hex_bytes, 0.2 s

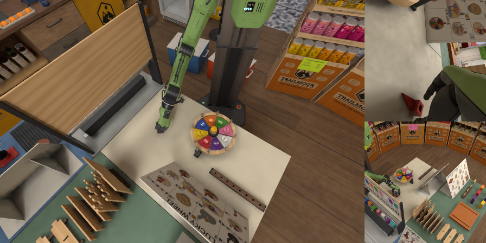R -185 823 395, -59 80 -7, 10 -1 -100, 23, tips 15 20 125, 15 74 126, 6 43 74, -10 40 66. Base. Camera 849, -6 89 46, 100 6 0

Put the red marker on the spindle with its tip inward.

7EA8017EB910966995C16800800800800800800800800800800800800800800800
